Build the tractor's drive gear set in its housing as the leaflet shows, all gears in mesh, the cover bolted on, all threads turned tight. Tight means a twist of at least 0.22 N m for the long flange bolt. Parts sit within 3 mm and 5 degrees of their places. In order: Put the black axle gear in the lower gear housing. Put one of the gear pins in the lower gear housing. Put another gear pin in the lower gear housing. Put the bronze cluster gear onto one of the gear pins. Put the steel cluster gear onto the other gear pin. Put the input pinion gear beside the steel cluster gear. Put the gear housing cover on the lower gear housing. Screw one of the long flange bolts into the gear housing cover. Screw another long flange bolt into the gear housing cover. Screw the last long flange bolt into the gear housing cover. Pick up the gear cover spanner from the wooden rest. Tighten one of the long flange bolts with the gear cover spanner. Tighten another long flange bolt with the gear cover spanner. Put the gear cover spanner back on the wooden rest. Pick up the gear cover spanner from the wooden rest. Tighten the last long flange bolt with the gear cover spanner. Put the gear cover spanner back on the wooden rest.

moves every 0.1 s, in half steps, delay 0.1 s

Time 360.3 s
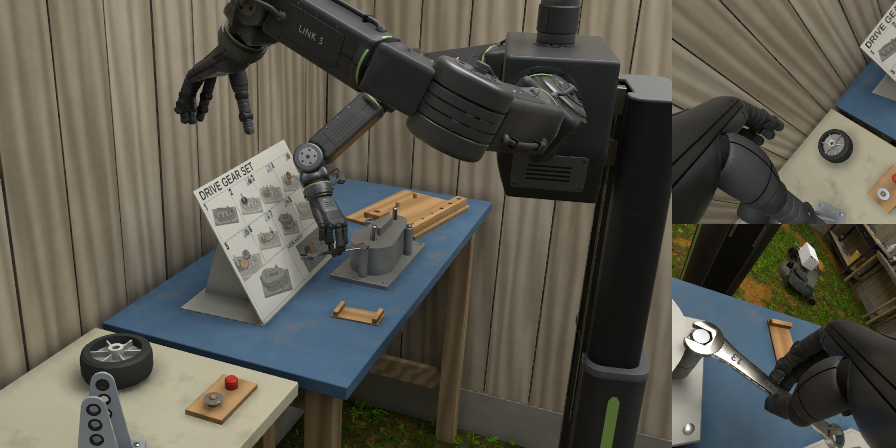C522 R502674645500600499548499412008t512529604i519550605m505550606r491536547l482535542e544586681 L462572518500600500580500440081t513510603i518411604m503410605r489410602l476412586e536551460

R496498520501524501500
R496498520500524500500
R496500520499524501500m499489495
R498500515
hold
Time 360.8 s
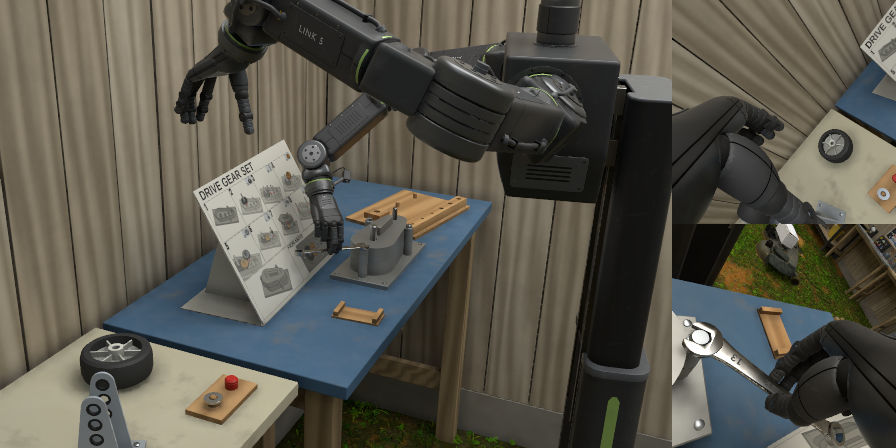C522 R501674647500600499533499406008t511529604i519550605m505550606r491536547l482535542e547586684 L462572518500600500580500440081t513510603i518411604m503410605r489410602l476412586e536551460

hold
hold
hold
R504498502500494500500
R504498496500488500500
R503498494500488500500
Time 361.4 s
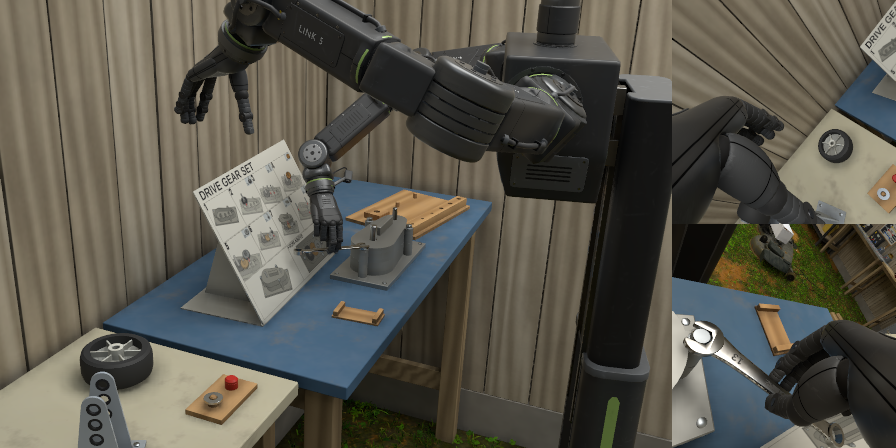C522 R501674648499600498532499405008t511529604i519550605m505550606r491536547l482535542e548586685 L462572518500600500580500440081t513510603i518411604m503410605r489410602l476412586e536551460

R499498493
R493496493
R488496489
R484494485
R481494482
